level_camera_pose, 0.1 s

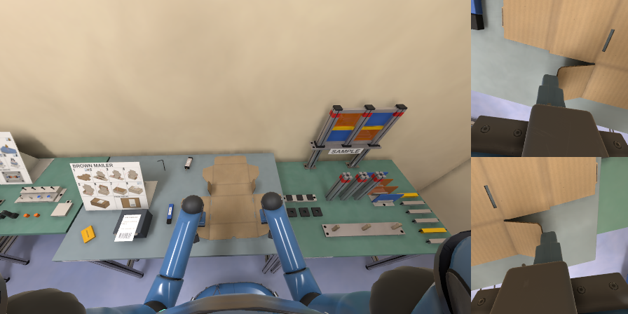R 167 813 298, 16 99 1, 99 -16 5, 0. L -187 812 280, -15 99 0, 99 15 5, 0. Base. Camera 870, 0 76 65, 100 0 0
R542703324516599501599484505000 L453703320485599500599515505000 B500500500

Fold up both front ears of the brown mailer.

R536700324514599501599486505000 L459700320486599499599514505000
